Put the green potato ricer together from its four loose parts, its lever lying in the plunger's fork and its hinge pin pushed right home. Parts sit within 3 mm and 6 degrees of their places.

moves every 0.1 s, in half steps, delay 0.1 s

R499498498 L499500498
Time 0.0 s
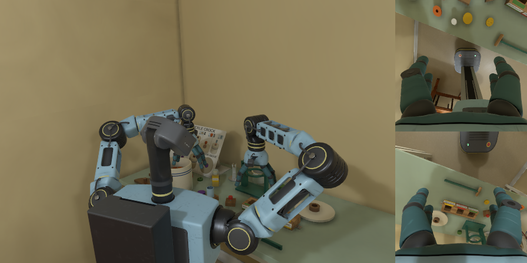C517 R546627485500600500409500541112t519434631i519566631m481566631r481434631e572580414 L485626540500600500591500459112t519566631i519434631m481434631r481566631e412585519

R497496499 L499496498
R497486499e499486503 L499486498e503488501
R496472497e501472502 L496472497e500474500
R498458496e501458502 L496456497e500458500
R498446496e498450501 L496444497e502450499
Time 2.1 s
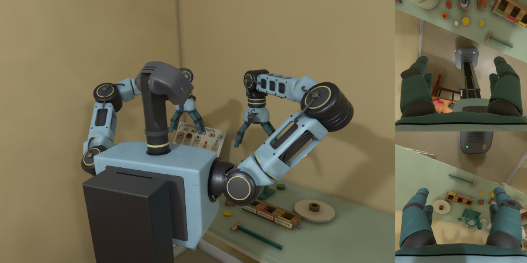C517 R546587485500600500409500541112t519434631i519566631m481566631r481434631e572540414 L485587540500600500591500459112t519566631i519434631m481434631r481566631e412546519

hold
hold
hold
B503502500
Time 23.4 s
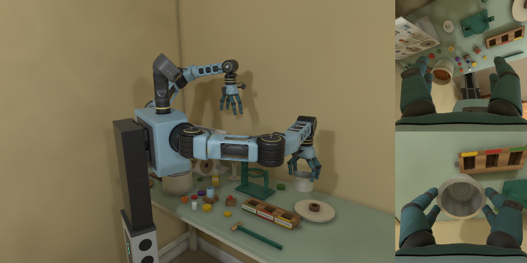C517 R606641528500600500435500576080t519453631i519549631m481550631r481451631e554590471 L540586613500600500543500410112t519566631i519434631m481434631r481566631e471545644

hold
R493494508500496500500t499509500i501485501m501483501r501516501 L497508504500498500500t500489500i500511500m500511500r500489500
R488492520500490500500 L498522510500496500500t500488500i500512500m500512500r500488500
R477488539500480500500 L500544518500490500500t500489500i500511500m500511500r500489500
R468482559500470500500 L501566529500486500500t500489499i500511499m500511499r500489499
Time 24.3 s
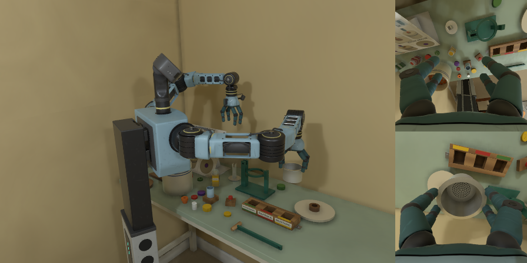C517 R596636548500600500411500546080t519453631i519549632m481550632r481451632e557588482 L542608622500600500558500418067t519541631i519457631m481457631r481543631e470553651

R433468627502416499500 L505630549502466499500t500488500i500511500m500511500r500488500e508540520
R433472627502412499500 L506630546502464499500t500495500i500510500m500510500r500490500
R433476627500408500500 L505632545502464499500t500496500i500505500m500505500r500495500
R432478625500404500500 L506632542499464498500t500499500i500501500m500501500r500499500
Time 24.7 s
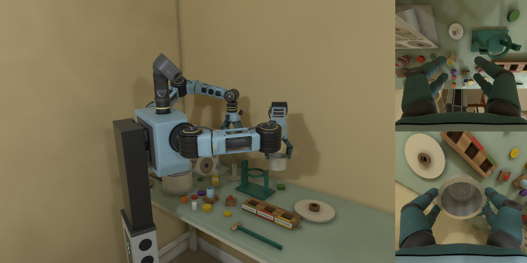C517 R585631570500600500400500495080t519453631i519549632m481550632r481451632e558586499 L543631630499600500574501432046t519531631i519468631m481468631r481531631e472561654

R432484625502398499500 L504630538499464498500t500495499i500505499m500505499r500495499
R435492622502394499500 L503626532501464497500t500499500i500501500m500501500r500499500e522564511
R441504607502396499500 L503614523502468499500t500496499i500506499m500506499r500494499e522562507
R450514587502404499500 L503596514501474497500t500501500i500501500m500501500r500499500
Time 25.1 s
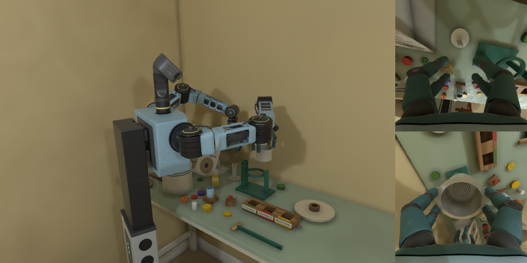C517 R574630592500600500422500437080t519453631i519549632m481550632r481451632e553584519 L544654636499600500586500450041t519528631i519471631m481471631r481529631e475571656

R465526559502420499500 L501570506501484497500r500501500
R480534535502436499500 L500546500r500502500
R489536514502460499500 L498524496r500501500
R496532505502478499500 Li500499500m500499500
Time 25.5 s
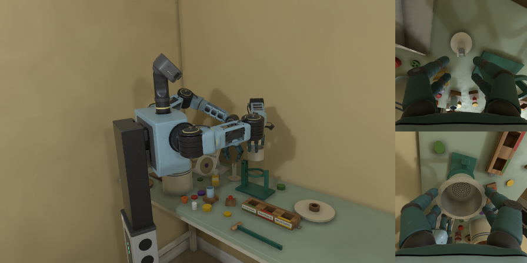C517 R570634601500600500453500412080t519453631i519549632m481550632r481451632e550586526 L545663638500600500590500456041t519528631i519472631m481472631r481529631e477576657

R497522499
R498510496
hold
hold
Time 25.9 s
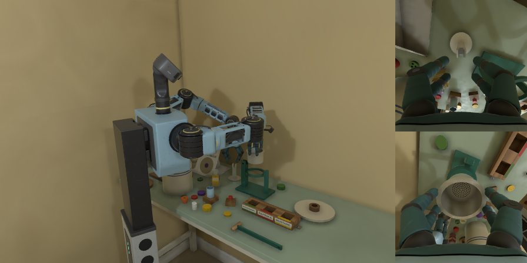C517 R570638601500600500458500409080t519453631i519549632m481550632r481451632e550588527 L545664638500600500590499456041t519529631i519471631m481471631r481529631e477576657

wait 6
L498498496
R499498494 L497496495
hold
hold
hold
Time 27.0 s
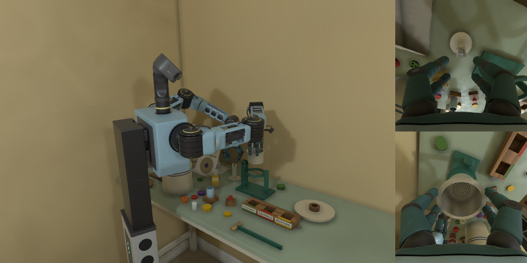C517 R570638601500600500458500409080t519453631i519549632m481550632r481451632e550588526 L544664637501600500590499456041t519529631i519471631m481471631r481529631e477576657

R498508496 L498506496501498502500t500496500i500504500m500504500r500496500
R498520496 L498516496i500507499m500507499r500493499
R499540494 L499528498i500503500m500503500r500497500
R501556493 L499536498500498500500t500495499i500509498m500509498r500491498e505534502
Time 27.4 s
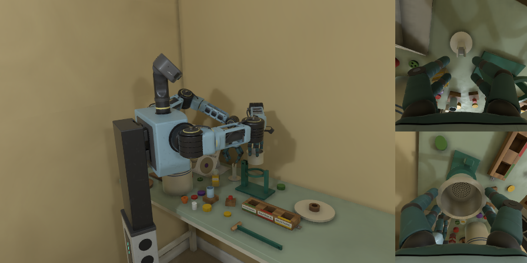C517 R570641601500600500458500409080t519453631i519549632m481550632r481451632e550589526 L544666637500600500590500456034t519525631i519475631m481475631r481525631e478577656

R500560496 L499540498t500500501i500500501m500500501r500501501e507536501
R500554496 L499538498t500501501r500501501e507536501
R498542496 L499530498e510526497
R497534495 L496524497t500494500i500505500m500505500r500495500e509516495
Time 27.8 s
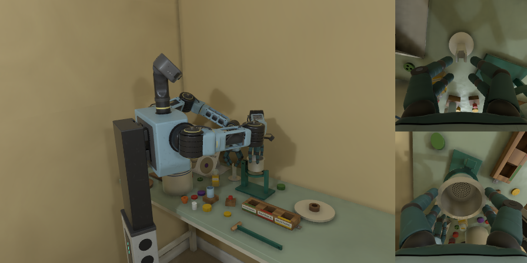C517 R570650600500600500458500409080t519453631i519549632m481550632r481451632e550593526 L545672637499600500590501457031t519524631i519477631m481477631r481523631e479582656

R497532495 L496514497t500495499i500504499m500504499r500497499
R498536496 Lt500490497i500515496m500515496r500486496
R498548496 Lt500495500i500505500m500505500r500495500
R501556493i500492500m500485500 Lt500501501i500503501m500503501
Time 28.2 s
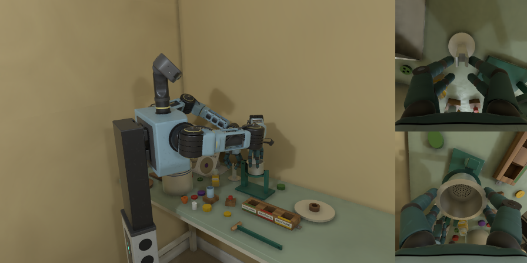C517 R570656601500600501458501409074t518453631i519543632m481547632r481450631e549597526 L544675637500600500590500457018t519518630i519484630m481484630r481517629e480583656

R502552490 Li500497501m500501502r500499502
R500542491t500505501i500497500m500491501r500513501 Lm500503501r500497501
R498532488t500501500i500498500m500498500r500506501 Lt500497499i500504499m500503499r500498499
Rt500495499i500501500m500503500r500499500 Lt500487495i500518493m500515493r500486493
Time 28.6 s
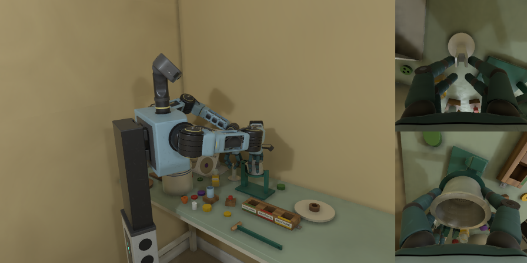C517 R570664601500600500458500409067t518458632i519542632m481545632r481449631e549600527 L544675637500600500590500457022t519520631i519482631m481487631r481514631e480583656

Rt500493499i500503500m500505500r500496500 Lt500480492i500530486m500525486r500475487
Rt500492500i500506501m500507501r500495501 L499498498t500479490i500532482m500527483r500473484
Rt500488500i500517499m500513499r500489500 Lt500480491i500531483m500520487r500480488
Rt500490500i500518499m500512499 Li500530484m500519488r500481489
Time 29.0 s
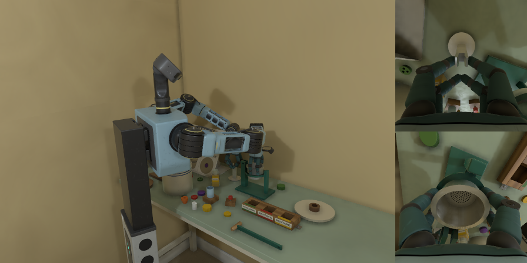C517 R570666600500600500458500409080t518450631i519545632m481551632r481444631e549600527 L545675637500600500590500457015t519516630i519485630m481495627r481506627e480583656

Ri500516497m500505499r500497500 Lt500481492i500529484m500519489
Ri500505499r500503500 Lm500518489r500482490
Ri500499500 Li500529485
R499496498r500503500 Lt500482492i500528485
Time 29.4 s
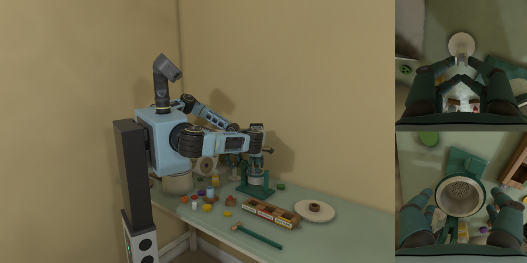C517 R570666600500600500458500409103t518442631i519561631m481558631r481440631e549600527 L545675637500600500590500457015t519516630i519485631m481495627r481506627e480583656

R498488496 L498486496r500483490
R498474496i500499500 L496474497500498500500
R498454496 L494452497500490500500
R497436495500496500500t500506500i500495500m500494500r500505500 L490434494500480500500
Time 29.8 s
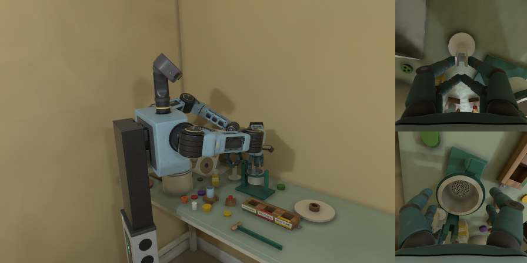C517 R570662600501600500458501409100t518442631i519558631m481558631r481442631e549599526 L544672637500600500591500459015t519516630i519485631m481495627r481506627e479582657

R494424489500482500500t500512500i500488500m500488500r500511500 L488406486500466500500t500482493m500517490
R494418480500466500500t500512500m500488500r500511500 L485386476500458500500
R490426458500444500500t500512500i500489500m500488500r500511500 L492372463501450502500
R483438432498426501500t500512500i500489500m500488500r500511500 L503366453501448502500
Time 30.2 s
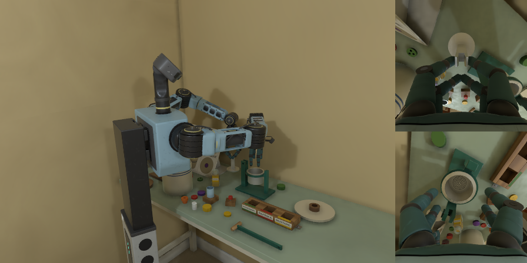C517 R570650599501600500470501405079t518453631i519548631m481548631r481451631e551594524 L543657635500600500597500477015t519516630i519485631m481495627r481506627e475576658

R479458403498410501500t500512500i500489500m500488500r500511500 L515366443501446502500e512438471
R474476380498402501500t500512500i500489500m500488500r500511500 L529370433500444500500t500483493i500527486m500516491r500484491e525442460
R471496369499398503500t500512500i500489500m500488500r500511500 L542378424500444500500e541444445
R468512364499400503500t500510500i500488500m500488500r500512500 L554392418500442500500i500526487
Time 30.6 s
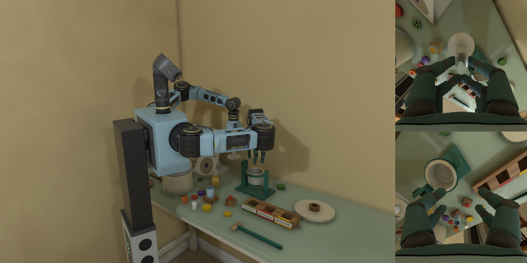C517 R565643580501600501531500405049t518470631i519535631m481533631r481465632e557590503 L547631624500600500599500514015t519516630i519485631m481495627r481506627e477562652

R467524362498404501500t500505500i500489500m500495500r500511500 L567410411500442500500
R468532364498406501500t500503500i500494500m500495500r500506500 L578434408500440500500r500485492
R467538366498408501500t500502500i500497499m500496499r500503499 L584470409500442500500
R468544368496410502500t500506499i500493498m500490498r500507498 L585508416500446500500
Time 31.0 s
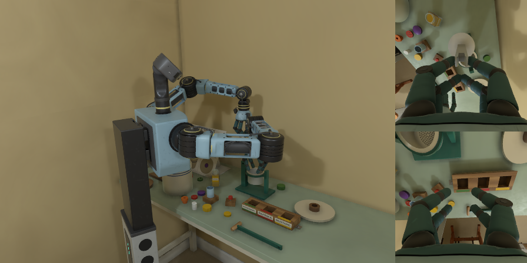C517 R561647559501600501573500432034t518475631i519526631m481526631r481474632e557592485 L558619610500600500590500544015t519516630i519485631m481495627r481506627e485558641

R469548370496412502500t500501500i500499500m500499500r500502500 L574552430499452498500
R467552371496412502500t500499500 L558584447499460498500
R467556375498410501500 L539600466501470497500
R466560378498410501500i500501500r500499500 L520598483501480497500
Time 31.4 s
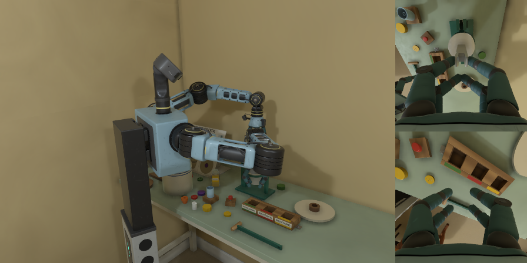C517 R556656536501600501598499479030t518477631i519524631m481523631r481477631e550594463 L571628598499600500574501568015t519516630i519485631m481495627r481506627e498564626

R468564381498408501500 L509578495
R469568388498408501500 L501554502
R472566402498412501500 L496528502499498498500
R477564420498418501500
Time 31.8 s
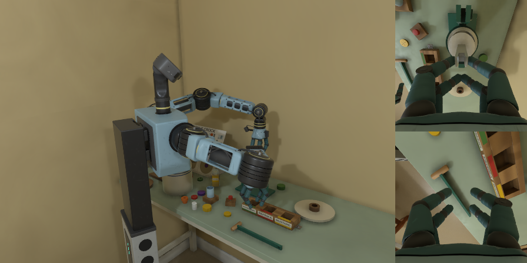C517 R550669514500600501592499540032t518476631i519524631m481524631r481476631e533594441 L573641596500600500569500573015t519516630i519485631m481495627r481506627e502572622

R484558443497432499500
R489552465497446499500
R494542483500466500500
R496534493500482500500
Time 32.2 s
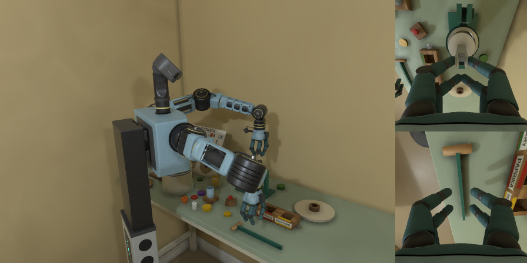C517 R548678506500600500574500567032t518476631i519524631m481524631r481476631e528594438 L573642596500600500569500573015t519516630i519485631m481495627r481506627e502573623

R497520499 L496498502
hold
hold
hold
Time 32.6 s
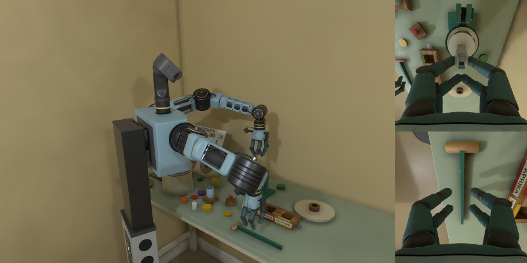C517 R548681506500600500570500571032t518476631i519524631m481524631r481476631e529595438 L573642596500600500569500573015t519516630i519485631m481495627r481506627e502572623

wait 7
R497498504 L496498505
hold
R497498504
L495498503
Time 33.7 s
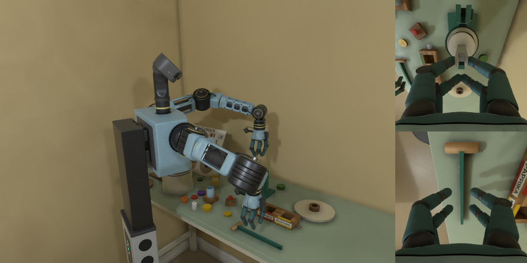C517 R548681506500600500570500571032t518476631i519524631m481524631r481476631e529595439 L573642597500600500569500573015t519516630i519485631m481495627r481506627e502572623

hold
hold
R496508502t500504500i500496500m500496500r500504500 L496502502500502500500
R496520502t500504499i500494498m500493498r500507498 L496508505500504500500
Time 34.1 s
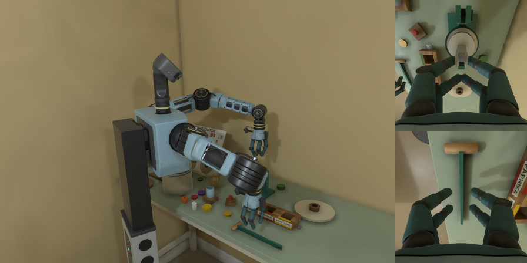C517 R548681506500600500570500571032t518476631i519524631m481524631r481476631e529595439 L573642597500600500569500573015t519516630i519485631m481495627r481506627e502572623

R499536503t500503500i500496500m500497500r500503500 L496514505500504500500
R499548503500498500500t500505499i500492498m500492498r500508498 L497518506500504500500
R499550503t500499501i500501501m500501501r500499501 L496520505
R498544501t500504499i500494498m500493498r500506498 L496522502
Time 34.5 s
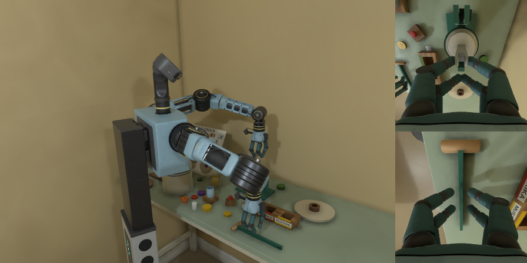C517 R548688506500600500570500571020t518481630i519518630m481518630r481483630e531597440 L573645598500600500570500571015t519516630i519485631m481495627r481506627e502574623

R496536500t500498501i500503501m500503501r500497501 L496530500
R496526500t500504500i500497501m500497501r500503501 L496540500
R496516500m500498501e510504511 L496548500
Rt500505501m500496501 L496552500
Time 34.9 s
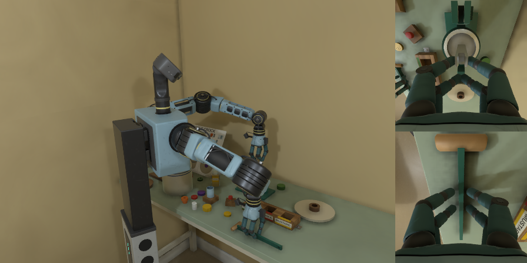C517 R548695506500600500570500572016t518484631i519516631m481516631r481484631e533600443 L573652598500600500570500571015t519516630i519485631m481495627r481506627e503578623

Rt500504500i500496500m500495500r500505500 L496544500
Rt500505500i500495500m500495500r500505500 L496536500t500488495i500520491m500512494r500489494
Rt500506500i500495500m500495500r500505500 L496520500t500496498i500507497m500504498r500496498
Rt500505500i500495500m500495500r500505500 Lt500501500i500499500m500499500r500501500
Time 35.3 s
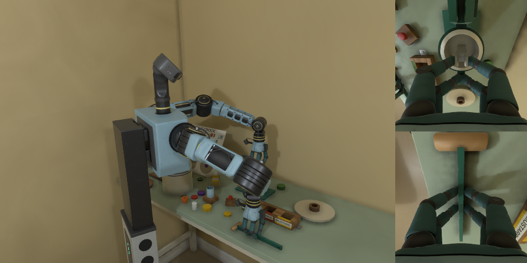C517 R548695506500600500570500572008t518488631i519512631m481512631r481488631e534599443 L573659598500600500570500571015t519516630i519485631m481495628r481506627e504581623

Rt500501499i500499499m500498499r500502499 Lt500503500i500497500m500497500r500503500
Rt500508496i500487494m500485493r500514494 Lt500505500i500495500m500495500r500505500
R498500501t500516491i500475486m500474485r500525486 Lt500508500i500492500m500487502r500512502
Rt500521488i500469480m500468479r500531480 Lt500506500i500494500m500486502r500513502
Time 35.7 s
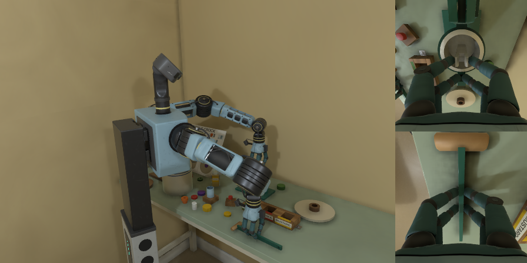C517 R548695506500600500570500572004t518490631i519511631m481510631r481490631e534599443 L573659598500600500571500571024t519521630i519481631m481491628r481510628e504582623

Ri500470481 Lt500502500m500488502r500511502
Lt500499501m500493502r500507502
Lm500496501
R498496501 L496496502
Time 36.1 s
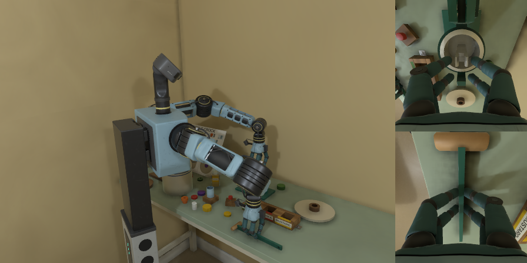C517 R548695506500600500570500572003t518491630i519510630m481509631r481491631e534599443 L573659597500600500571500571032t519524631i519476631m481478631r481523631e504581623

R498486501 L496488502
R499474503500502500500 L496476502t500505499i500495500m500494500r500506500
R507460505500512500500 L496454500497504499500e495474503
R520450508500524500500 L489436497495512498500t500504500e491460509
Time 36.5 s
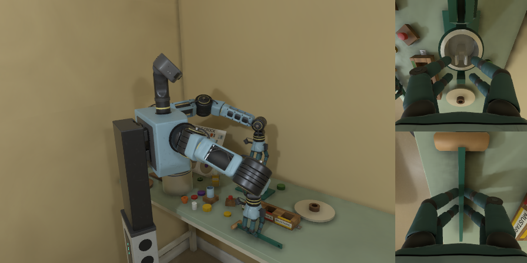C517 R549691507500600500571500570003t518491630i519510630m481509631r481491631e533598442 L573656598500600499571500571038t519527631i519473631m481473631r481527631e503579623

R538434516500540500500 L474428489490530498500e482454525
R554422526500550500500 L454434481486548498500
R571410538500558500500 L426456466480566497500
R580402546500562500500 L405480455478576496500
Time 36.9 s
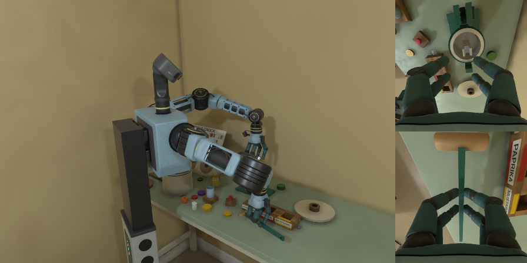C517 R558679510500600500588500548002t518491630i519510630m481509631r481491631e534596443 L566645594500600492586504551041t519529631i519471631m481471631r481529631e499571630

R585400555500566500500 L392512443475580495500
R586400561499566498500 L387540439475580495500
R584402567499568498500e556484565 L392566439476576497500
R582404572500568500500e556482574 L400582441479572498500
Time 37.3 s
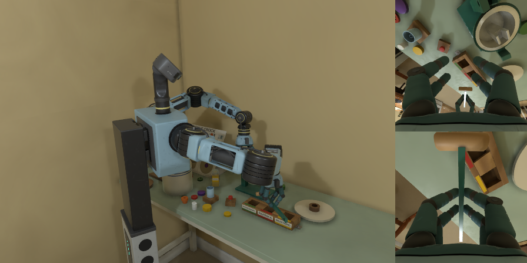C517 R573662520500600500600500510002t518491630i519510630m481509631r481491631e542594451 L548650584497598479600504505041t519529631i519471631m481471631r481529631e492573641

R579408579500572500500e557476583 L412592447479566498500
R575410585499574498500t500519490 L426596453481558498500
R570414592499580498500 L444590461483548498500
R565416599499584498500 L460580471487538497500
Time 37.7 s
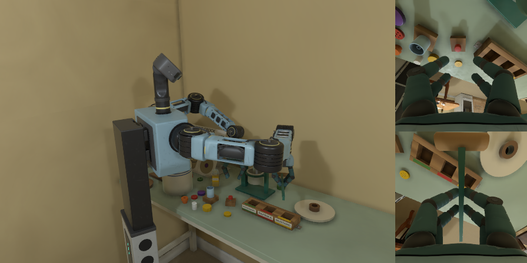C517 R587646534499600500594501465002t518491630i519510630m481509631r481491631e552590467 L535666575489595471595502468041t519529631i519471631m481471631r481529631e493583643

R556424608501592497500 L474560480
R544434617501598497500 L486542487497510499500
R527448626501604497500 L491522491
R509462630501610497500
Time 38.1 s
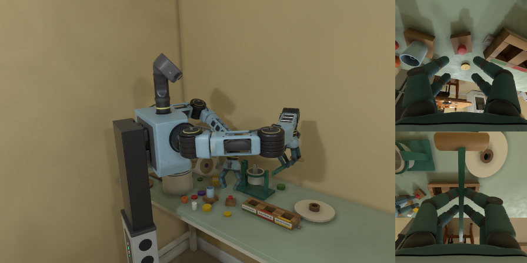C517 R597634554499600500559501419002t518491630i519510630m481509631r481491631e558585488 L532675572486594469591500459041t519529631i519471631m481471631r481529631e495589641

R487484631498612496500 L496502500499500498500
R469504627498612496500
R450526621498612496500
R435544610501608497500
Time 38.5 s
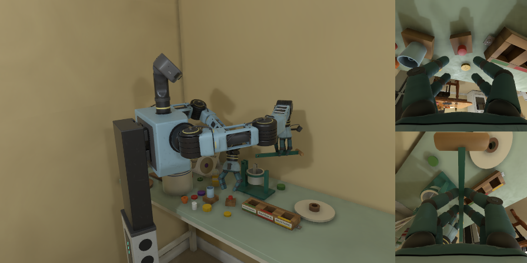C517 R593633577499600499495499400002t518491630i519510630m481509631r481491631e556584510 L532676572486594469591500459041t519529631i519471631m481471631r481529631e495589641

R428558591501600497500
R428564571501588497500
R440564545502572499500
R454558528502558499500
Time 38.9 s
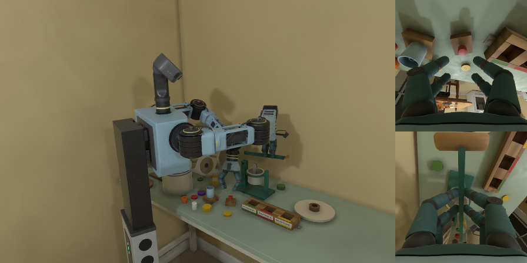C517 R582644591500600499443500418002t518491630i519510630m481509631r481491631e553589519 L532676572486594469591500459041t519529631i519471631m481471631r481529631e495589641

R472548512502538499500
R484536504
R493522499
R496510497500502500500
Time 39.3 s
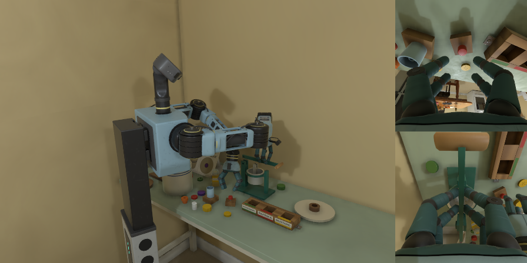C517 R578651593500600500430500428002t518491630i519510630m481509631r481491631e553592520 L532676572486594469591500459041t519529631i519471631m481471631r481529631e495589641

hold
R497498499
hold
hold
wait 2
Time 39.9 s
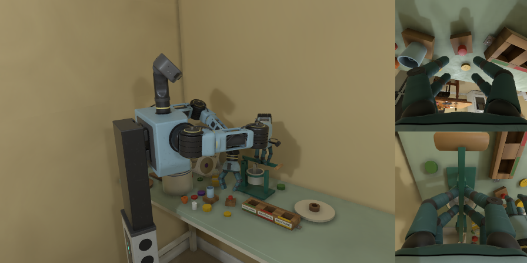C517 R578652593500600500430500429002t518491630i519510630m481509631r481491631e553593520 L532676572486594469591500459041t519529631i519471631m481471631r481529631e495589641

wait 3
R497498495 L499498498
L501500497
Rt500518491m500469479r500530480
hold
L497498499
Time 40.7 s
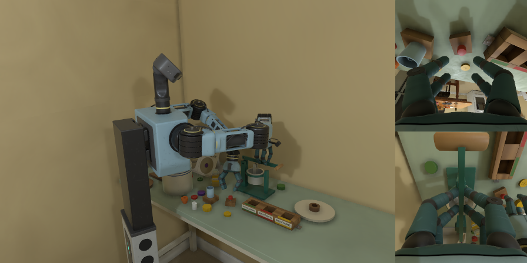C517 R578652592500600500430500429003t518491630i519510630m481509631r481491631e553593520 L532676572486594469591500459041t519529631i519471631m481471631r481529631e495590641

hold
L497500499t500496500i500504500m500504500r500496500
R497500499 L498510496t500495499i500507499m500507499r500493499
R499504498 L496522493t500497500i500503500m500503500r500497500
R499506498 L496536488t500495499i500507499m500507499r500493499
R499508498 L495544487501500502500t500500501i500499501m500499501r500501501
